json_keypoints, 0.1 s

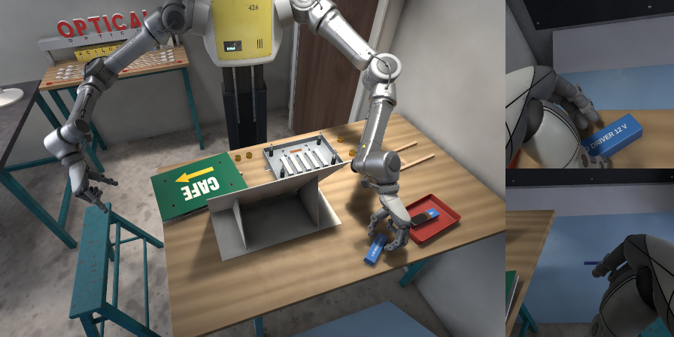R 560 -526 98, 4 57 -82, 99 -11 -3, 71, tips 9 -9 133, 17 109 135, 7 47 80, -11 43 71. L 823 328 49, 21 -33 -92, -83 -55 1, 42, tips 14 -22 134, 26 -79 136, 7 -80 136, -11 -43 71. Base. Camera 1213 -81 819, -70 5 -71, 12 99 -4
{"right": {"points": [555.3, -594.5, 196.6, 514.4, -521.2, 99.4, 605.2, -530.8, 96.9], "thumb": [8.9, -9.3, 133.3], "index": [16.7, 109.4, 135.2], "middle": [6.7, 47.2, 80.1], "ring": [-10.5, 43.3, 71.4]}, "left": {"points": [797.2, 367.4, 159.5, 797.1, 310.7, 49.3, 848.3, 344.8, 48.9], "thumb": [13.9, -21.8, 133.9], "index": [25.6, -79.5, 135.8], "middle": [7.3, -79.7, 135.5], "ring": [-10.6, -43.4, 71.5]}, "base": [0.0, 0.0, 0.000]}

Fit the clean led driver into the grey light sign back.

{"right": {"points": [555.8, -595.1, 196.0, 515.2, -521.7, 98.9, 605.6, -531.2, 96.4], "index": [16.7, 110.9, 134.7], "middle": [6.7, 47.2, 80.2], "ring": [-10.5, 43.3, 71.5]}, "left": {"points": [806.1, 359.2, 145.5, 806.1, 302.8, 35.1, 857.5, 337.1, 34.9], "thumb": [13.5, -21.5, 133.9], "ring": [-10.6, -43.4, 71.6]}, "base": [0.0, -0.1, 0.000]}
